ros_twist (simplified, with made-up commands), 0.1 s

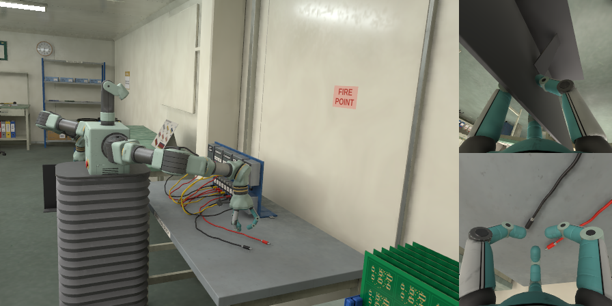R 479 -544 74, 6 -10 -99, 83 56 0, 34, tips 0 -25 132, 22 12 132, -22 12 132. L -64 677 51, -2 25 -97, 3 -97 -25, 0, tips 0 7 147, 5 -6 146, -4 -6 145. Base. Camera -199 -1840 650, 41 89 -18, 91 -41 6

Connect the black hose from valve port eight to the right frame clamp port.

right_twist: {linear: {x: 0.001, y: 0.000, z: -0.151}, angular: {x: 0.00, y: 0.00, z: 0.00}}
right_gripper: {position: 0.034}
right_thumb: {thumb_x: 0.000, thumb_y: 0.000, thumb_z: 0.000}
right_index: {index_x: 0.000, index_y: 0.000, index_z: 0.000}
right_middle: {middle_x: 0.000, middle_y: 0.000, middle_z: 0.000}
left_twist: {linear: {x: 0.000, y: 0.000, z: 0.000}, angular: {x: 0.00, y: 0.00, z: 0.00}}
left_gripper: {position: 0.058}
left_thumb: {thumb_x: 0.000, thumb_y: 0.000, thumb_z: 0.000}
left_index: {index_x: 0.000, index_y: 0.000, index_z: 0.000}
left_middle: {middle_x: 0.000, middle_y: 0.000, middle_z: 0.000}
cmd_vel: {linear: {x: 0.000, y: 0.000}, angular: {z: 0.00}}
